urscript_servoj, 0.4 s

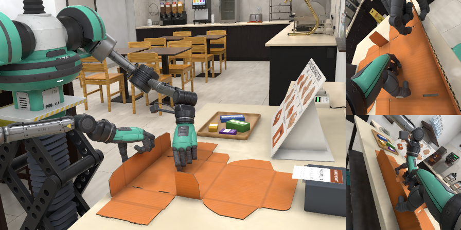R joints 26 53 -58 121 36 -29 13, 389 -32 59, 21 29 -93, 58 74 36, 28, tips 17 17 107, 16 76 108, 6 44 75, -10 41 66, -21 39 60. L joints 40 29 -53 85 63 -64 -36, 474 62 0, -1 10 -99, -30 95 10, 27, tips 16 -18 106, 16 -76 106, 6 -44 75, -10 -40 66, -22 -39 60. Torso joints 355. Base. Camera 943 -921 495, -43 86 -28, 90 43 -5
servoj([0.4479, 0.9267, -1.0184, 2.1085, 0.6367, -0.5006, 0.2262]) # right
rq_move(182) # right
set_thumb([0.017, 0.017, 0.107]) # right
set_index([0.016, 0.076, 0.108]) # right
set_middle([0.006, 0.044, 0.075]) # right
set_ring([-0.010, 0.041, 0.066]) # right
set_little([-0.021, 0.039, 0.060]) # right
servoj([0.6976, 0.5065, -0.9187, 1.4815, 1.1048, -1.1162, -0.6318]) # left
rq_move(182) # left
set_thumb([0.016, -0.018, 0.106]) # left
set_index([0.016, -0.076, 0.106]) # left
set_middle([0.006, -0.044, 0.075]) # left
set_ring([-0.010, -0.040, 0.066]) # left
set_little([-0.022, -0.039, 0.060]) # left
set_torso([0.355])
set_base([0.000, 0.000, 0.0000])

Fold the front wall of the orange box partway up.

servoj([0.5793, 0.8627, -1.0688, 2.0053, 0.7690, -0.5913, 0.1519]) # right
rq_move(187) # right
set_thumb([0.014, 0.019, 0.106]) # right
set_little([-0.020, 0.039, 0.060]) # right
servoj([0.7000, 0.4888, -0.9404, 1.4476, 1.0868, -1.1234, -0.6326]) # left
rq_move(165) # left
set_thumb([0.017, -0.017, 0.106]) # left
set_index([0.014, -0.088, 0.113]) # left
set_ring([-0.010, -0.039, 0.066]) # left
set_little([-0.021, -0.040, 0.060]) # left
set_base([0.000, 0.000, -0.0004])
